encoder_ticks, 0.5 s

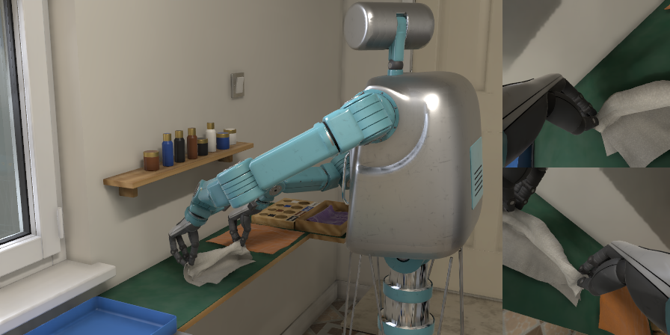R joints 45 5 -65 80 3 -84 73, 504 -8 69, -3 1 -100, 98 -20 -3, 0, tips 15 43 123, 25 52 125, 5 53 124. L joints 65 28 -84 71 38 -53 59, 585 168 57, -9 0 -100, -100 0 9, 0, tips 15 -30 124, 20 -43 123, 5 -45 125. Torso joints 338. Base. Camera -347 1523 678, 46 -86 -21, -88 -47 -1
2555,2104,1313,2964,2083,1095,2879,0,15,43,123,25,52,125,5,53,124,2782,2361,1088,2861,2477,1443,2724,0,15,-30,124,20,-43,123,5,-45,125,338,0,0,2048

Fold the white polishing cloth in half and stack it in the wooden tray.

2590,2076,1349,2825,2147,1175,2821,0,18,65,112,19,35,117,5,45,121,2788,2322,1091,2774,2536,1458,2660,0,16,-39,122,20,-41,122,5,-44,124,338,0,0,2048
